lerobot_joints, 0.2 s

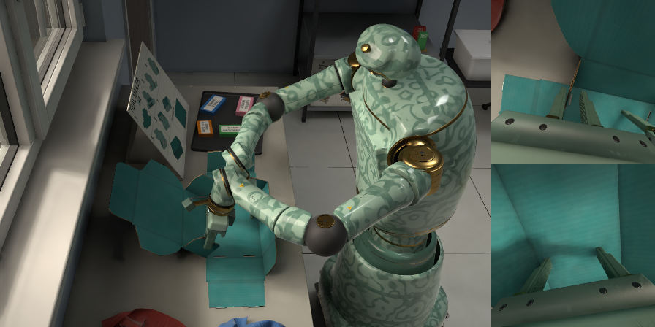R joints 84 1 -77 75 103 -116 22, 538 38 735, 0 0 -100, 100 -6 0, 84. L joints 100 37 -90 91 102 -93 80, 627 191 793, 23 -1 -97, -5 -100 0, 25. Torso joints 173. Base. Camera 688 1274 1941, -11 -77 -63, -99 11 4
{"right_j1.pos": 83.8, "right_j2.pos": 1.5, "right_j3.pos": -77.5, "right_j4.pos": 74.6, "right_j5.pos": 103.4, "right_j6.pos": -116.3, "right_j7.pos": 22.1, "right_grip.pos": 76, "left_j1.pos": 100.1, "left_j2.pos": 37.5, "left_j3.pos": -90.1, "left_j4.pos": 91.1, "left_j5.pos": 101.7, "left_j6.pos": -92.6, "left_j7.pos": 80.3, "left_grip.pos": 22, "t1.pos": 172.9, "forward.pos": 0.0, "left.pos": 0.0, "turn_left.pos": 0.0}

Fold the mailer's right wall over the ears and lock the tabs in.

{"right_j1.pos": 82.7, "right_j2.pos": 1.2, "right_j3.pos": -77.6, "right_j4.pos": 73.5, "right_j5.pos": 101.8, "right_j6.pos": -115.2, "right_j7.pos": 20.6, "right_grip.pos": 77, "left_j1.pos": 100.2, "left_j2.pos": 37.4, "left_j3.pos": -90.0, "left_j4.pos": 90.8, "left_j5.pos": 101.8, "left_j6.pos": -92.6, "left_j7.pos": 80.0, "left_grip.pos": 19, "t1.pos": 172.1, "forward.pos": 0.1, "left.pos": 0.0, "turn_left.pos": 0.0}
